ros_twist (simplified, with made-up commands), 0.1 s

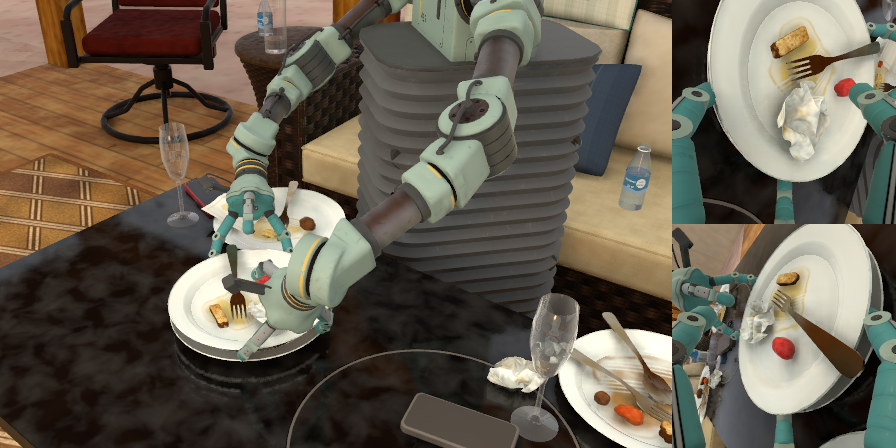R 505 323 72, 10 89 -44, -4 -44 -90, 133, tips 0 -75 146, 65 37 146, -64 38 147. L 484 504 62, 21 -61 -76, 25 -72 65, 130, tips 0 73 147, 62 -35 148, -65 -37 147. Camera 549 1342 724, -16 -85 -51, -98 18 1

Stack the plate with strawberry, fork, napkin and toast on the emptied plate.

right_twist: {linear: {x: 0.002, y: -0.029, z: 0.005}, angular: {x: 0.00, y: 0.00, z: 0.00}}
right_gripper: {position: 0.134}
right_thumb: {thumb_x: 0.000, thumb_y: 0.000, thumb_z: 0.000}
right_index: {index_x: 0.010, index_y: 0.009, index_z: 0.000}
right_middle: {middle_x: 0.000, middle_y: 0.000, middle_z: 0.000}
left_twist: {linear: {x: -0.001, y: 0.010, z: -0.013}, angular: {x: 0.00, y: 0.00, z: 0.00}}
left_gripper: {position: 0.142}
left_thumb: {thumb_x: 0.000, thumb_y: 0.060, thumb_z: 0.000}
left_index: {index_x: 0.052, index_y: -0.042, index_z: -0.005}
left_middle: {middle_x: -0.045, middle_y: -0.029, middle_z: -0.001}
